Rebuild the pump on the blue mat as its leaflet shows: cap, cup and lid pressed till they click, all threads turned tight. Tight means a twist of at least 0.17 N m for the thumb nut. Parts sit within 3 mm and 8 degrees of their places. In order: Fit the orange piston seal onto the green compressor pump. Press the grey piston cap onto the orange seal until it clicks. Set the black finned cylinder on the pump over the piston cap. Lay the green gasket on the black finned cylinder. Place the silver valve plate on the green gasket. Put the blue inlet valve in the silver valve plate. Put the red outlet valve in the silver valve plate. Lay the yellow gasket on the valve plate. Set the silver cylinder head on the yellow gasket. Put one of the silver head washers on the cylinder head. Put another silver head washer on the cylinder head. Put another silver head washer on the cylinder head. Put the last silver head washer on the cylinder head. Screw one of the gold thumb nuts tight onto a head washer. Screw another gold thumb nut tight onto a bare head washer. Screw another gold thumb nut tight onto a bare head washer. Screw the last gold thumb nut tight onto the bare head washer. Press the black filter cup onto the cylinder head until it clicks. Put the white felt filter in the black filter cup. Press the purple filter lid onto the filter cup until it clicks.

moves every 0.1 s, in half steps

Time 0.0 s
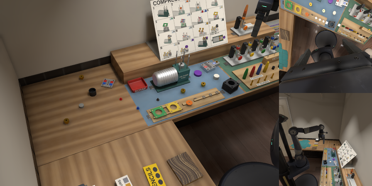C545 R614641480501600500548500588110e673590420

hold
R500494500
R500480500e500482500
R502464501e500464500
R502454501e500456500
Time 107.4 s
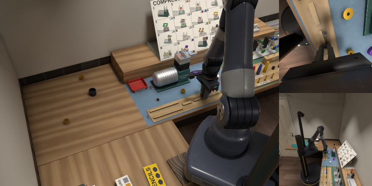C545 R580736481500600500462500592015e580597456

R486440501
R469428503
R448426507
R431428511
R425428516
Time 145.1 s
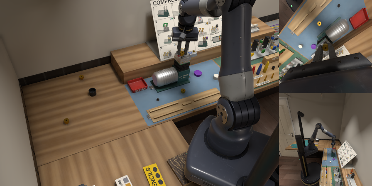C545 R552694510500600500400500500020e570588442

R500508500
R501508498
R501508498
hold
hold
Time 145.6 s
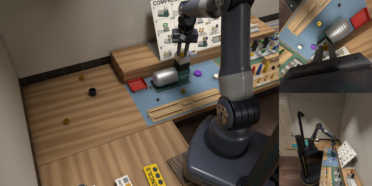C545 R552696510500600500400500500020e570589443

hold
R500504500
R500510500500508500500
R500508500500550500500
R500502500500594500500
R500502500500614500500
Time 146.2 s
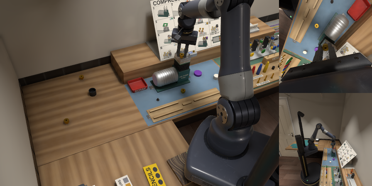C545 R552697510500600500406500535020e570589443

R500502500500620500500
R501502498500622500500
R501502498500622500500
R501502498500620500500
R501502498500622500500
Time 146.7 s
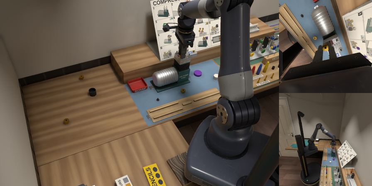C545 R552697510501600500490500599020e570589443

R501502498500622503500
R501502498500620503500
R501502498500620500500
R501502498500622500500
R501502498499622502500
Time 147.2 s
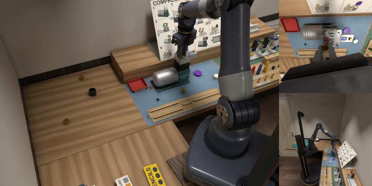C545 R552697511500600500579499562020e570589443

R501502498499620502500
R501502498499620502500
R501502498499622502500
R501502498499622502500
R501502498499622502500
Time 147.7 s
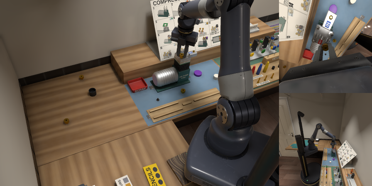C545 R552697511501600500590500456020e570589443

R501502498500622500500
R501502498500620500500
R501502498502620501500
R500502500502620501500
R500502500502622501500
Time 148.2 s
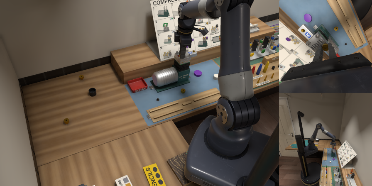C545 R553697510501600500500500400020e570589443

R500502500502622501500
R500500500500622503500
R500500500502612501500
R500500500500572500500
R500500500500526500500
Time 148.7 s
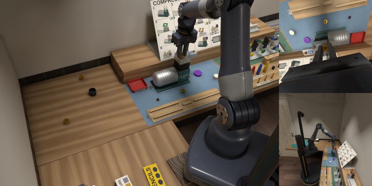C545 R552697510500600500412500453020e570589443

hold
hold
R500500500500450500510
R500500500500400500509
R500500500500380500500
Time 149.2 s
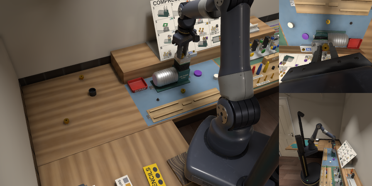C545 R552697510500600500432500426029e570589443

R501500498500380500500
R501500498500380500500
R501500498500380500500
R500500500500378500500
R500500500500378500500
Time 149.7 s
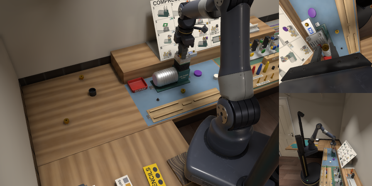C545 R552698510500600500526500403029e570589444

R501498498500380500500
R501498498500382500500
R501498498502380501500
R498500499502380501500
R500500497501380498500
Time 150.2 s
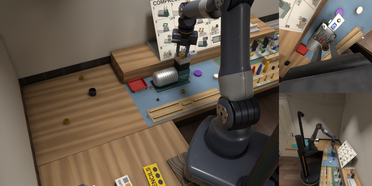C545 R552697510500600500600500493029e570589443

R501500498501380498500
R501498498500380500500
R500498500500382500500
R500500500501380498500
R500500500501378498500
